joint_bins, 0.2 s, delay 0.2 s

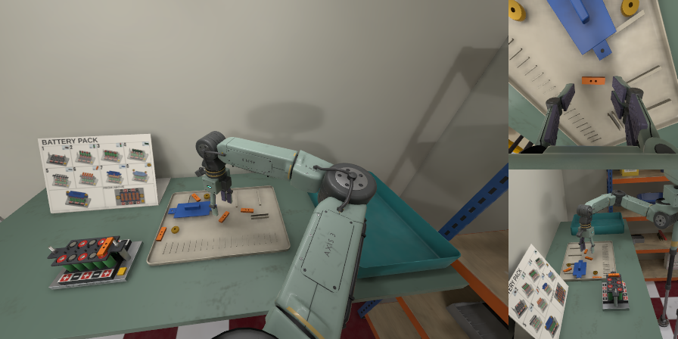R joints 47 101 -85 105 -77 92 2, 705 57 77, -1 0 -100, 84 -55 -1, 63. Torso joints 614. Base. Camera 243 -11 560, 81 -10 -58, -12 -99 0

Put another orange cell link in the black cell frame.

128 128 128 128 128 128 128 133 128 128 128 128
